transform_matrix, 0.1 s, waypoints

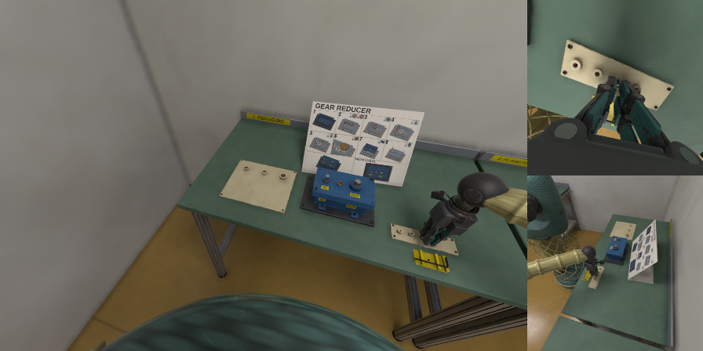R 588 -423 38, -1 0 -100, 3 -100 0, 8. Base. Camera 129 18 672, 68 16 -72, 24 -97 0
matrix: 1.000 0.031 -0.007 0.588 0.031 -1.000 -0.001 -0.423 -0.007 0.001 -1.000 0.038; gripper: 0.008
base: 0.000 0.000 0.000

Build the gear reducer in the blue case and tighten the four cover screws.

matrix: 1.000 0.030 0.002 0.587 0.030 -1.000 -0.001 -0.423 0.002 0.001 -1.000 0.092; gripper: 0.000
